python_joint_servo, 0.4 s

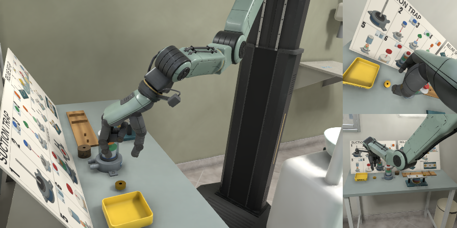R joints -8 34 62 -28 -71 49, 781 17 936, -1 -1 -100, 78 -62 0, 30, tips 20 22 149, 20 89 150, 8 52 89, -13 48 80. Torso joints 771. Base. Camera 1211 528 1325, -71 -59 -38, -65 75 7
arm.servo_j([-0.135, 0.588, 1.085, -0.486, -1.241, 0.859])
arm.gripper.move(0.030)
arm.move_thumb(0.020, 0.022, 0.149)
arm.move_index(0.020, 0.089, 0.150)
arm.move_middle(0.008, 0.052, 0.089)
arm.move_ring(-0.013, 0.048, 0.080)
torso.move(0.771)
base.move(0.000, 0.000, 0.000)

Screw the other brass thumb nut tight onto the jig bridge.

arm.servo_j([-0.123, 0.587, 0.892, -0.505, -1.031, 0.908])
arm.gripper.move(0.029)
arm.move_index(0.020, 0.090, 0.150)
arm.move_middle(0.008, 0.053, 0.089)
arm.move_ring(-0.013, 0.048, 0.079)
